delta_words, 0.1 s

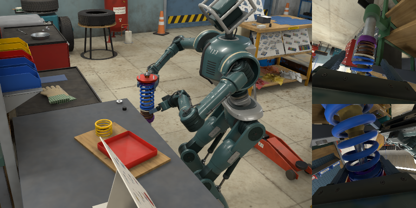R -40 694 1676, -14 2 -99, 99 0 -14, 85. L 24 819 1639, -61 59 53, -65 0 -76, 105. Base. Camera 1602, 1 43 90, 100 -2 0

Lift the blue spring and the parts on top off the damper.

R right 1 up 10 near 1 tipnear 1 close 14 L right 1 tipaway 0 B500500500
